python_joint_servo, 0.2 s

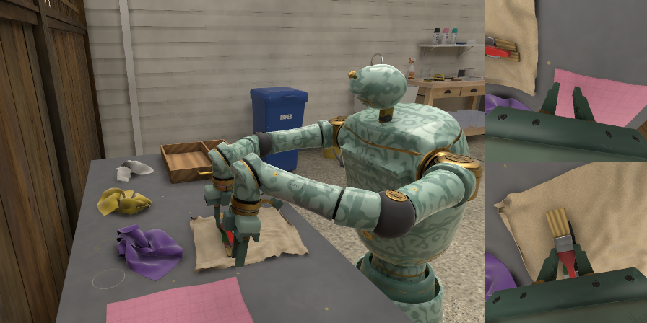R joints 100 14 -76 68 121 -122 8, 635 -81 37, 0 0 -100, -100 6 0, 30. L joints 107 25 -80 71 119 -115 78, 674 166 83, 14 0 -99, 7 100 1, 26. Torso joints 164. Base. Camera 886 816 563, -31 -89 -33, -94 33 0
right.servo_j([1.750, 0.240, -1.321, 1.179, 2.106, -2.134, 0.131])
right.gripper.move(0.030)
left.servo_j([1.872, 0.437, -1.388, 1.233, 2.071, -2.005, 1.368])
left.gripper.move(0.026)
torso.move(0.164)
base.move(0.000, 0.000, 0.000)

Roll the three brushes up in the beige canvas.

right.servo_j([1.740, 0.244, -1.321, 1.185, 2.093, -2.124, 0.125])
right.gripper.move(0.026)
